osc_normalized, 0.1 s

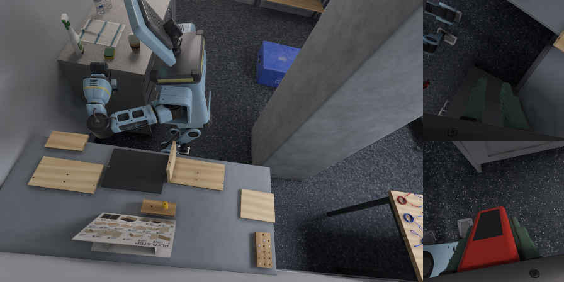R 131 -342 549, 26 1 -97, 0 -100 -1, 42. L 409 101 1059, 0 1 -100, 97 25 0, 20. Base. Camera -64 881 2058, -12 -49 -87, -99 -4 15

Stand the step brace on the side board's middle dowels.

[0.000, 0.000, 0.000, 0.000, 0.000, 0.000, 0.42, 0.000, 0.000, 0.000, 0.000, 0.000, 0.000, 0.63, 0.069, -0.024, -0.032]
